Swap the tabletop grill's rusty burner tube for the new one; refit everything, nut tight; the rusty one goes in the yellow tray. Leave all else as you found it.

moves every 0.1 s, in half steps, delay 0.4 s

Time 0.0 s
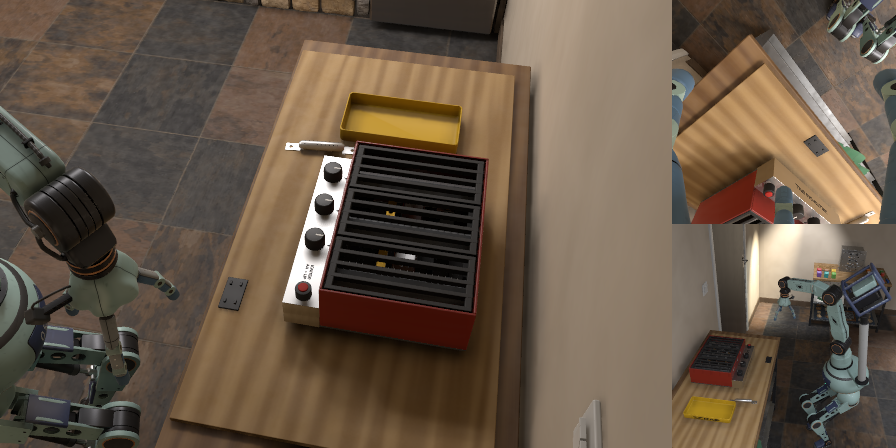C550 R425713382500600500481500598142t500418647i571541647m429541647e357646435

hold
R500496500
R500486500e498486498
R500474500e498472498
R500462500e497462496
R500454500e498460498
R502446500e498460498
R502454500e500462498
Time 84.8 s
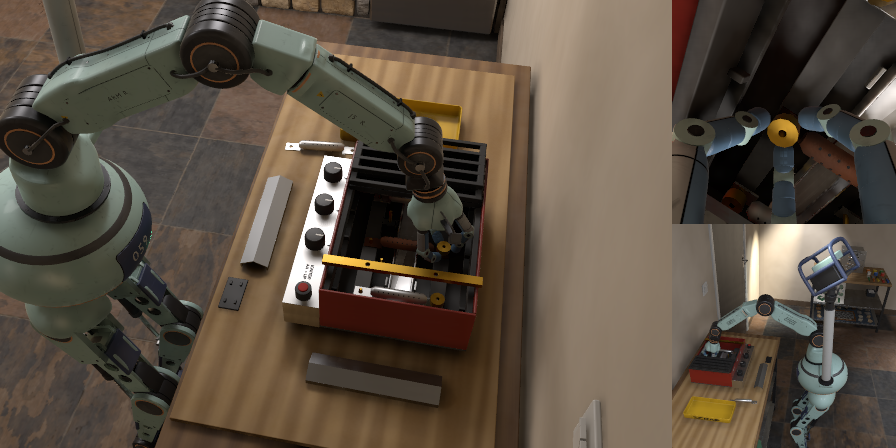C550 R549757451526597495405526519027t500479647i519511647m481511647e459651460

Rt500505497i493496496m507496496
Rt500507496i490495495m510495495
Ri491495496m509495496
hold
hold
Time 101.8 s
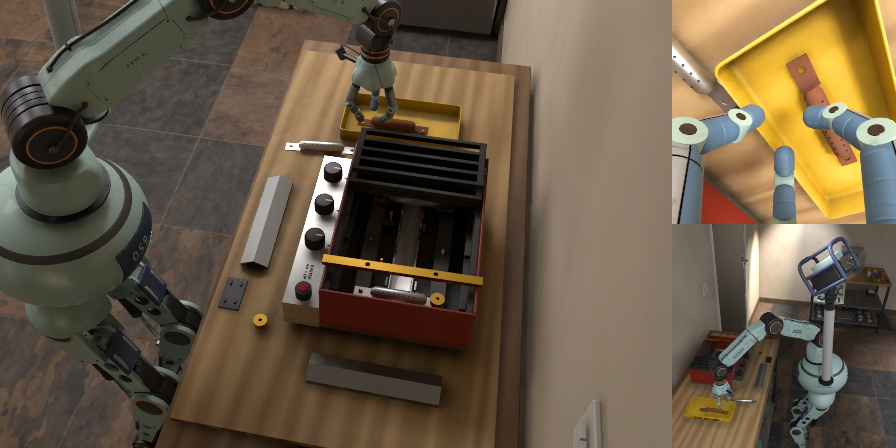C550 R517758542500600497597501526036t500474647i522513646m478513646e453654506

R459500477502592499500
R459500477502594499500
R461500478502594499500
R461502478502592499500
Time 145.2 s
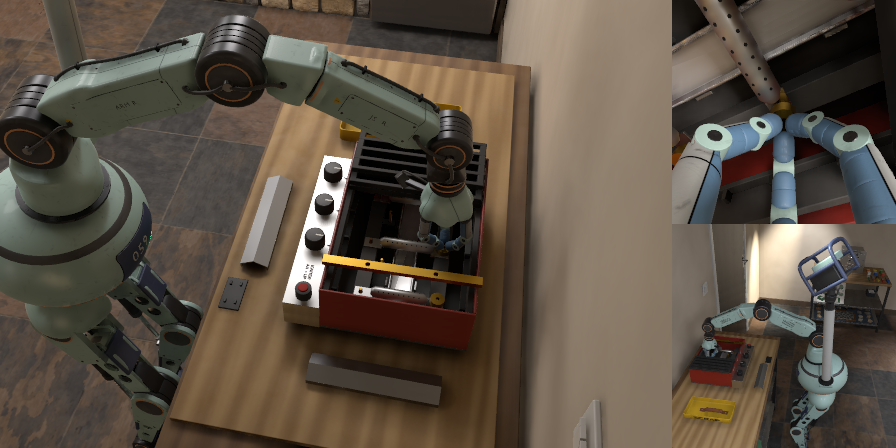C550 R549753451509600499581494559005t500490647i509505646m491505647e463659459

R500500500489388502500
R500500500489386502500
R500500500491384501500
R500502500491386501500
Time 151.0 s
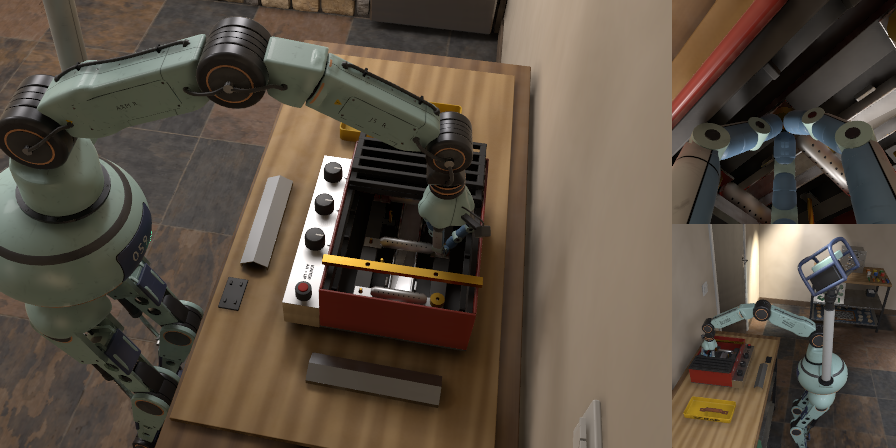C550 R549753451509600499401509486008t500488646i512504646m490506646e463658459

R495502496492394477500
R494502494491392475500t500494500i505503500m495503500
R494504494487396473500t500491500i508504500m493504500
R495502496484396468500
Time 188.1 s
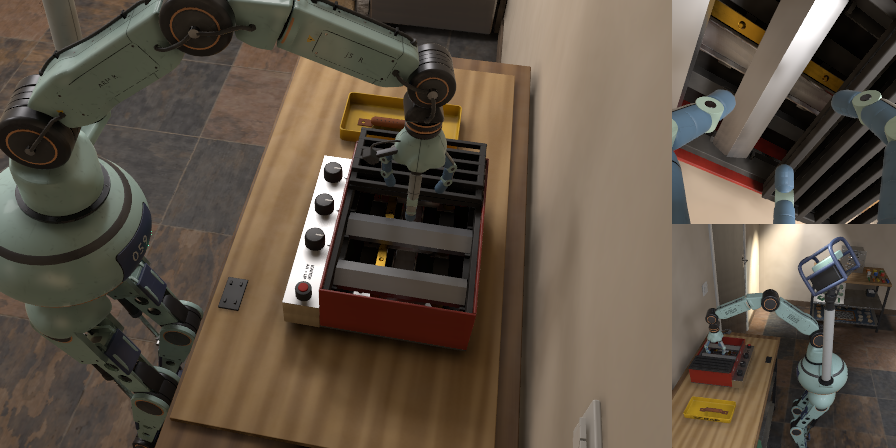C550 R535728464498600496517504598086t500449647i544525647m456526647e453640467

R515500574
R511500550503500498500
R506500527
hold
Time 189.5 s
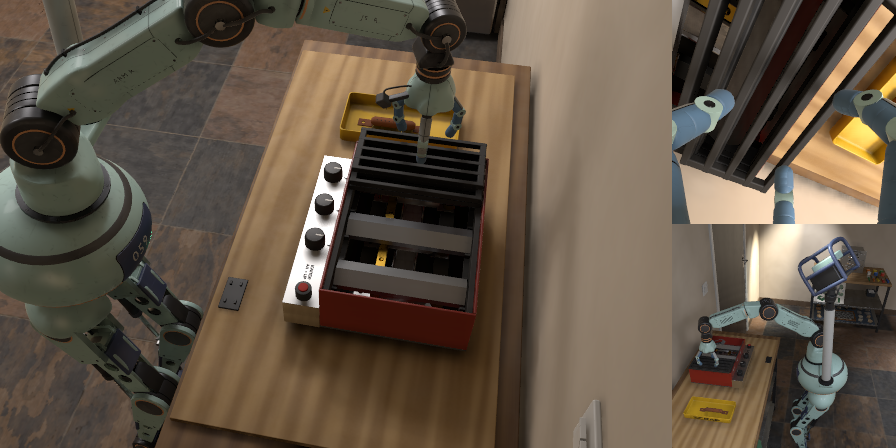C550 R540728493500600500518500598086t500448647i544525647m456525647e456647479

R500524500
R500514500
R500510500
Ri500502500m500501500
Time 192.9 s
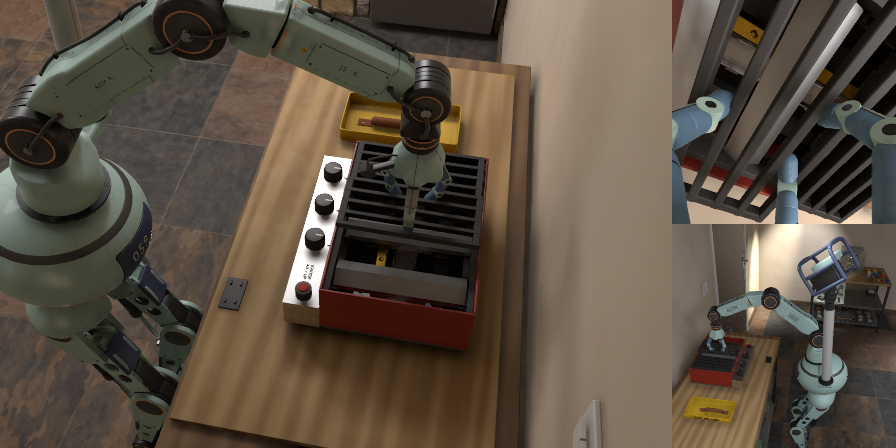C550 R532731452500600501519499598063t500449647i528519645m473519645e451639460

R495514482
R498508497
hold
R498494501497500499500
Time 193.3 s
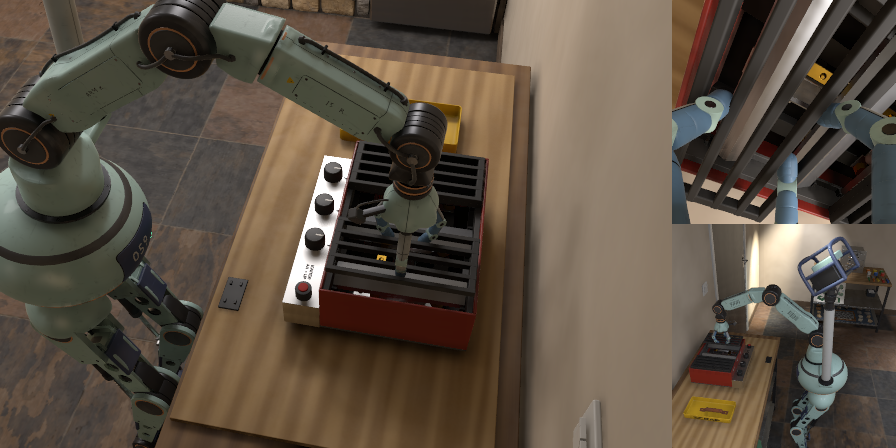C550 R529733431500600501519499598063t500449647i528519645m473519645e450639451

hold
hold
R498496501
R499500503
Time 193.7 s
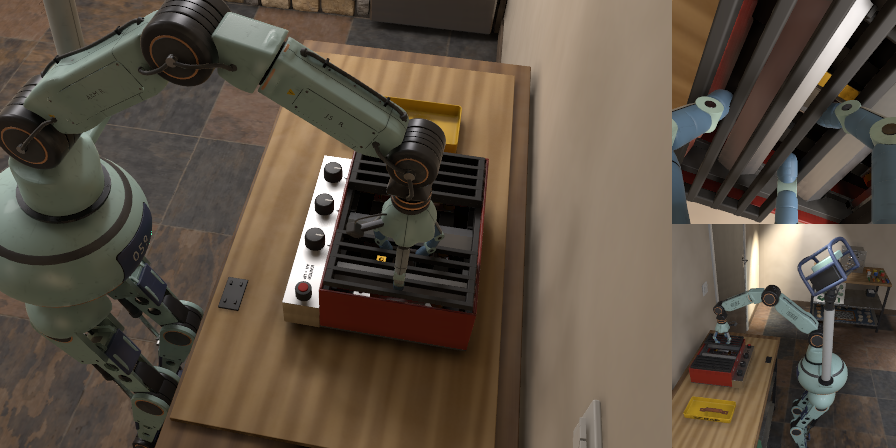C550 R528737428500600500519500598063t500449647i528519645m473519645e450641449

R499506506500498500500
R499510506
R499514503
R498514501
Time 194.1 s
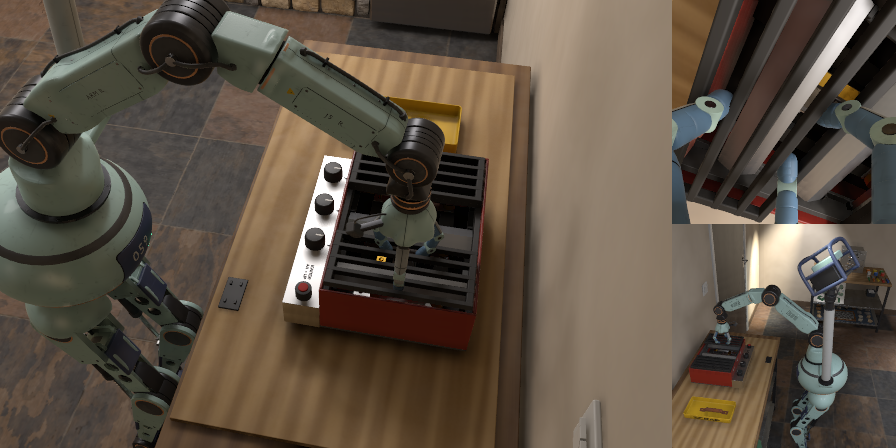C550 R528737429500600500519500598063t500449647i528519645m473519645e450641449

R498510501
R498502501
hold
R500496500
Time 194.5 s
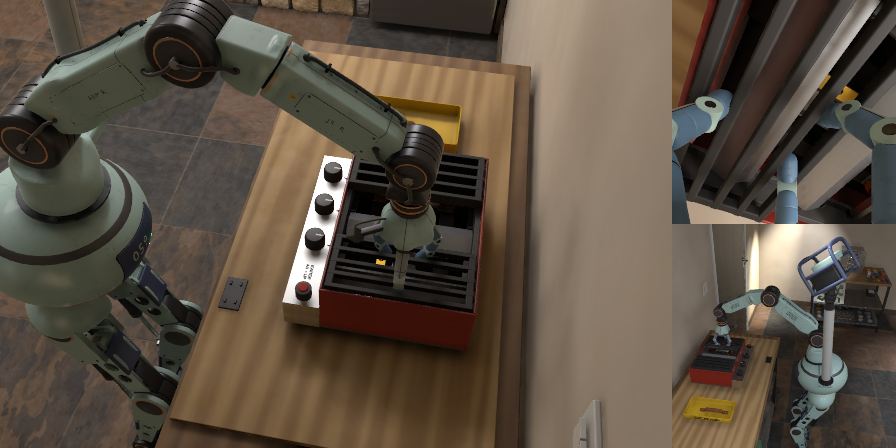C550 R528741429500600500518500598063t500449647i528519645m473519645e451642449

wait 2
R500498500t500534491i495478494m504478494
R498504501500500500500t500523496i496488497m503488497
R498506501t500508499i499496499m501496499
R500504500t500499500i501500500m499500500
R500496500t500497500i503501500m497501500
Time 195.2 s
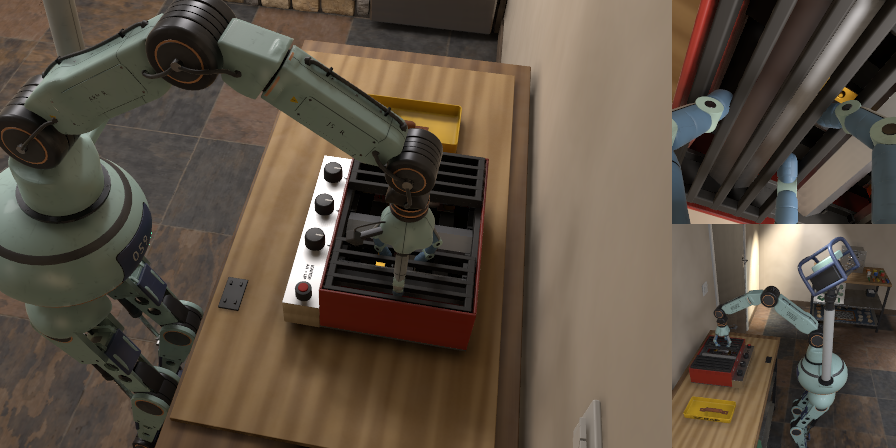C550 R528742429501600500518500598063t500449647i528519645m473519645e452642449

R498484501t500495500i505502500m495502500
R498460501t500493500i517507500m482507501
R501442504t500495500i519507500m479507500
R504450521t500501500i512504501m486504501
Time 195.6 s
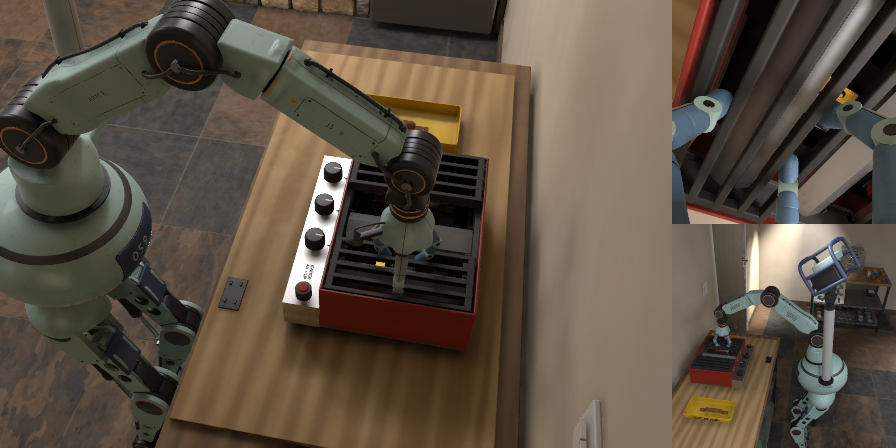C550 R528742429501600501518499598066t500447647i529521646m473520645e452643449

R509464542t500506500i503501500m496501500
R514482572t500507500i499499500
R520492597m502499500
R523498612
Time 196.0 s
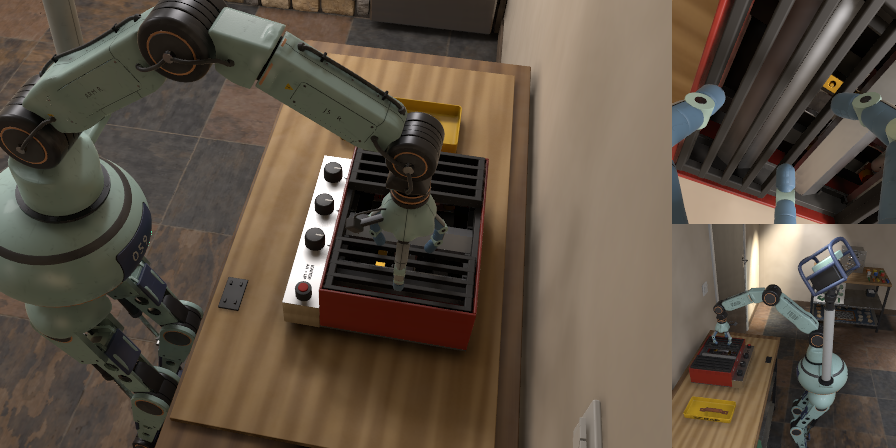C550 R528733430501600500518500598092t500441647i544527646m456526646e450640450

R525500618
R525502622
R524502621501502502500
R521500608
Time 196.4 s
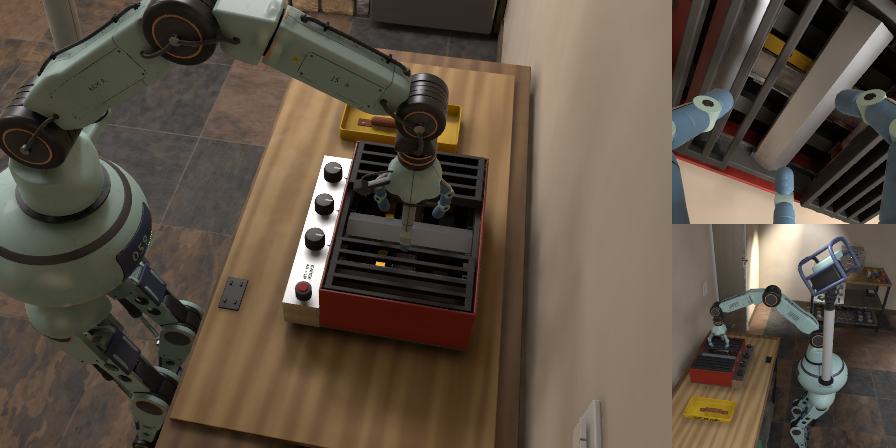C550 R532730451501600500518500598088t500448647i545526646m455526646e450638460

R517500592
R513500563
R508500538
R505500518
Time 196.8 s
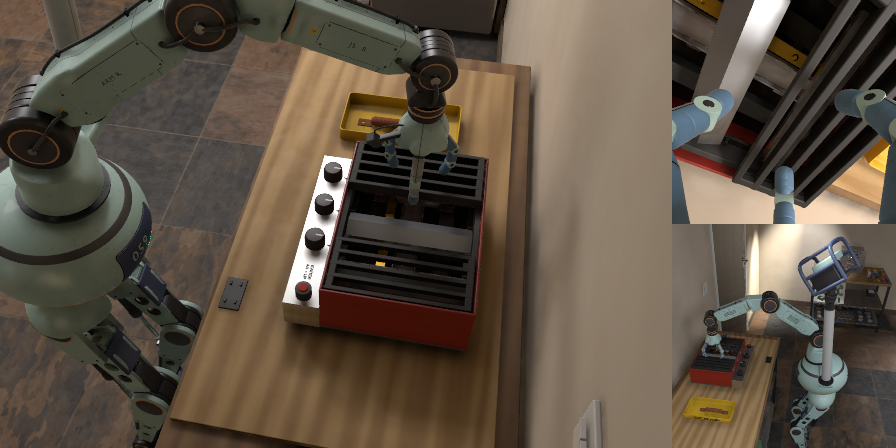C550 R537730476499600500519500598088t500448647i545526646m455526646e454642471

hold
hold
hold
R499504498
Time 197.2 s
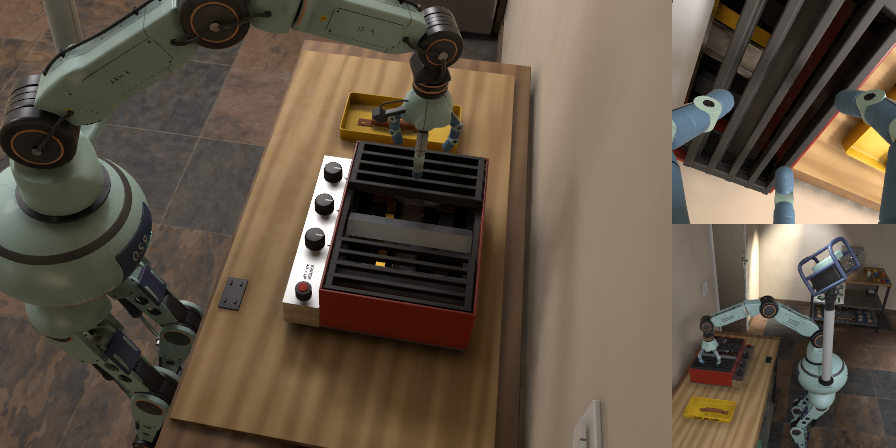C550 R539730486500600500519500598088t500448647i545526646m455526646e456645476

R498512497
R498522497
R498530497
R499534498
R500532500
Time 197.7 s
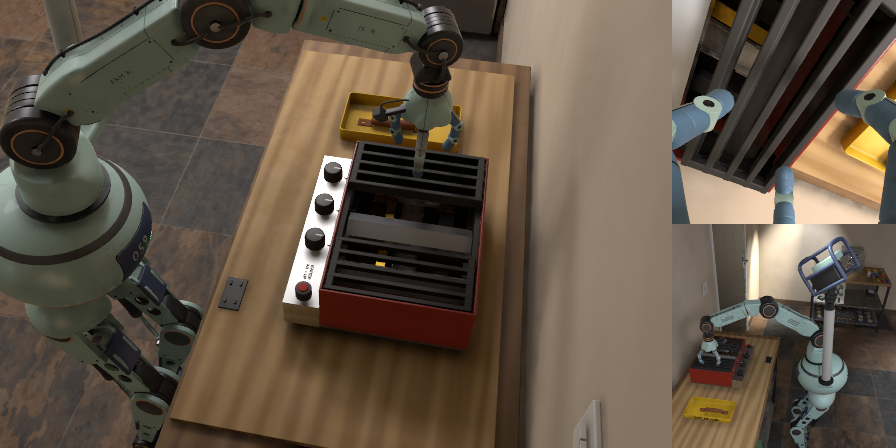C550 R539731486500600500519500598088t500448647i545526646m455526646e456645476

R500524500
R500514500
hold
R500508500i499501501
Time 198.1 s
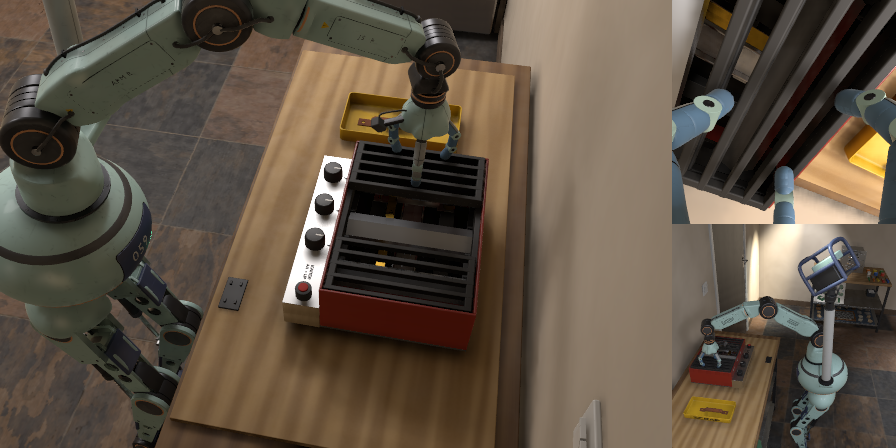C550 R539737486500600500519500598088t500448647i545526646m455526646e457647476

Rt500504500i495498501
Rt500501500
Rt500499500
Rt500499500
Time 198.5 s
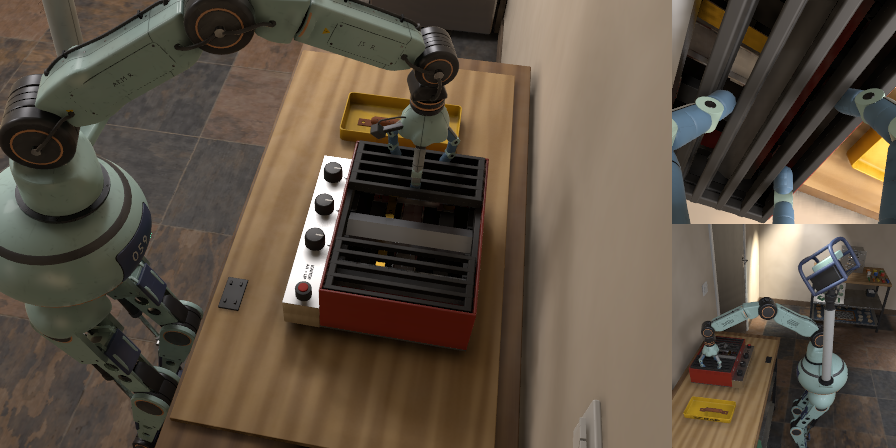C550 R539739486500600501519499598085t500451647i544525647m455525646e457648475

Ri496498500
Rt500506499i493496499m508496500
Rt500517498i480489496m522488497
R500504500t500527494i468482490m534481491
Rt500529493i468480489m532480489
Rt500534490i474478489m525478489
Rt500535490i483477491m517477491
Rt500533491i486476492m515476491
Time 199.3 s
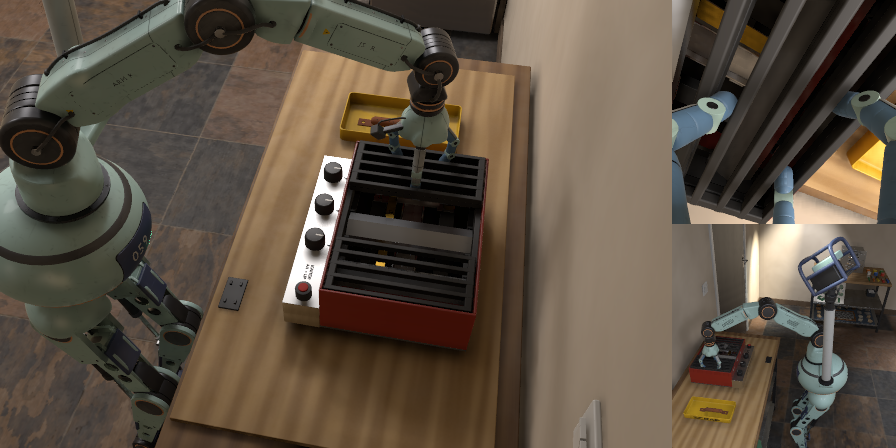C550 R539739486500600501519499598079t500452646i540524646m459524646e457648475

Ri487475492m515475491
R500500500m514475491
R500490500i488475492m513475492
R499480498
R499470496i490474492m511475492
R497466488
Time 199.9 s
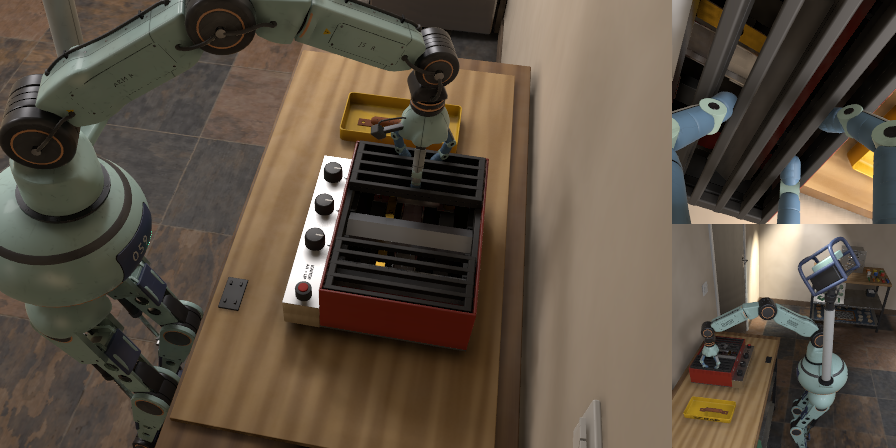C550 R539739486500600500519500598062t500452646i526522645m473522645e458648476

R492470467i491474492m510474491
R488482441m509474492
R483490413i492474492m508474492
R479494399i493474493m507474492
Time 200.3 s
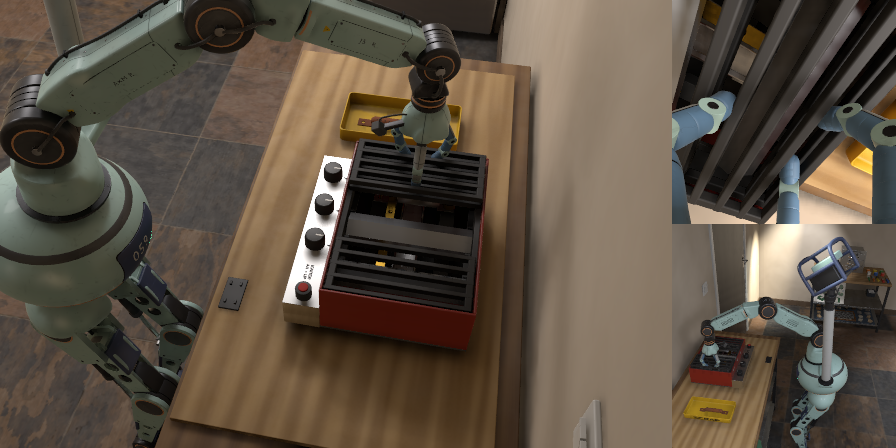C550 R539736485500600501519500598062t500451647i527521645m473521645e457647475

R480494408497500499500
R486494431
R491502461
R496508483498498501500
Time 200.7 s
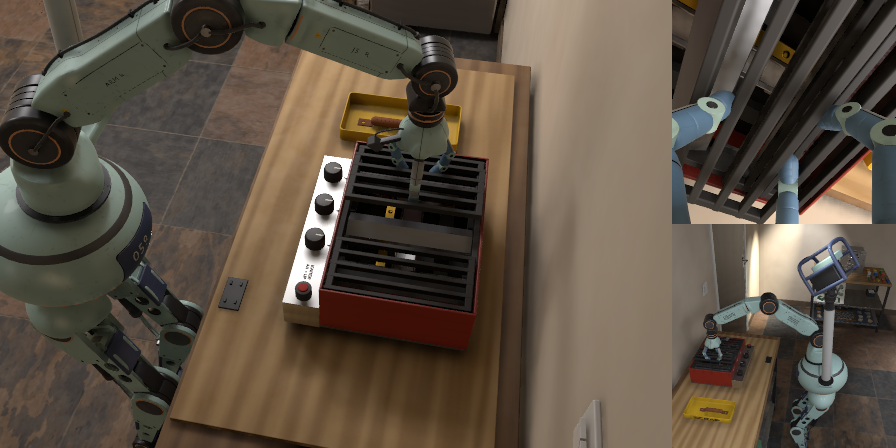C550 R535734467500600501519499598062t500450647i527520645m472520645e454642467

R498506497
hold
hold
R497492499497500499500
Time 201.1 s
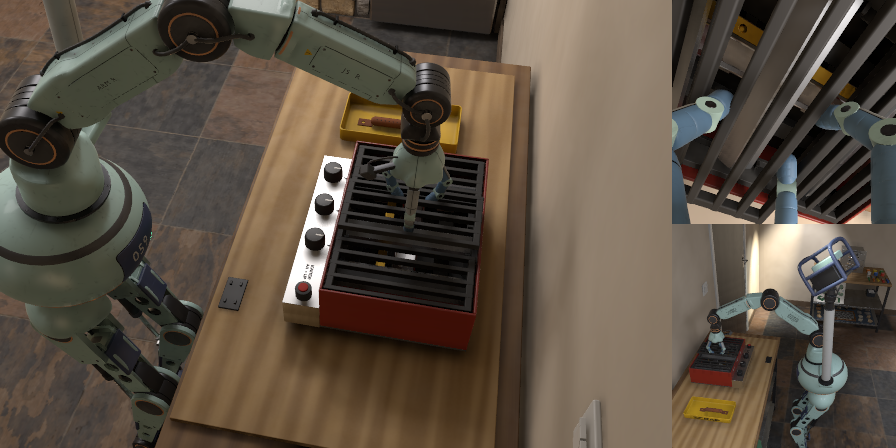C550 R534736457500600501518499598062t500449647i527519645m472519645e453641462

hold
R498496501
R499498503498500501500
R501502504
R501508504
